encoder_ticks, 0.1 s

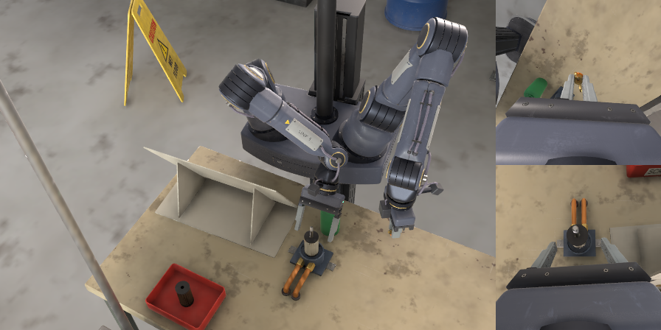R joints -33 61 28 108 -93 62 -54, 399 113 930, 57 -3 -82, -6 -100 0, 87. L joints 8 12 -5 113 -23 53 119, 381 323 1014, 0 0 -100, 88 47 0, 15. Torso joints 568. Base. Camera 1262 407 2247, -58 -32 -75, -39 92 -9
1675,2746,2363,3275,984,2759,1437,87,2140,2184,1988,3330,1784,2651,3397,15,568,0,0,2048

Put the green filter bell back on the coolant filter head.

1658,2708,2413,3338,1003,2774,1436,87,2140,2185,1988,3330,1783,2649,3397,0,568,0,0,2048
